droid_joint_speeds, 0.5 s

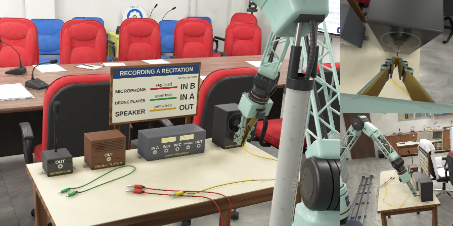R joints 24 40 104 31 17 -53, 857 -308 64, 38 0 -93, 1 -100 1, 13. Torso joints 21. Base. Camera -739 888 780, 85 -44 -29, -44 -90 5

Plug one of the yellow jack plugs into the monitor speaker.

[-0.02, 0.03, -0.07, -0.08, 0.03, 0.10, 1.00, 0.000, 0.000, 0.000, 0.000]
